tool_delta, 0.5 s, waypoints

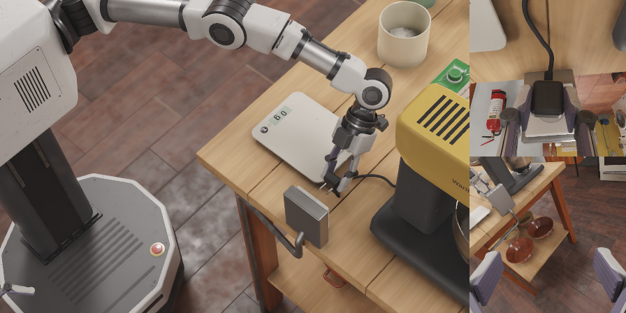R -503 1291 524, 93 36 6, -5 30 -95, 96. L 64 1412 865, -37 84 -41, 65 -8 -75, 35. Camera 2390, -9 83 55, 99 11 0

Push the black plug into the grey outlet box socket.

R500500500500500500500 L491505513504497487465
